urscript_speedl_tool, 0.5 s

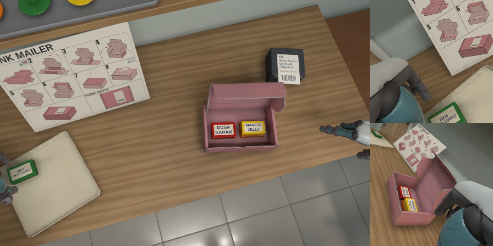R 470 811 183, -16 98 11, -82 -20 53, 79, tips 21 -10 153, 21 126 154, 8 55 93. L -517 895 97, 1 100 0, 40 0 -92, 48, tips 21 -11 153, 21 -105 155, 9 -55 93. Camera 1007, 2 96 28, 100 -2 0

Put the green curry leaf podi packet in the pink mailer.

speedl(in_tool([0.000, 0.000, 0.000, 0.00, 0.00, 0.00]), a=5) # right
rq_move(84) # right
set_thumb([0.000, 0.000, 0.000]) # right
set_index([0.000, 0.000, 0.000]) # right
set_middle([0.000, 0.000, 0.000]) # right
speedl(in_tool([-0.030, -0.014, 0.012, 0.00, 0.00, -0.02]), a=5) # left
rq_move(152) # left
set_thumb([0.000, 0.000, 0.000]) # left
set_index([0.000, 0.000, 0.000]) # left
set_middle([0.000, 0.000, 0.000]) # left
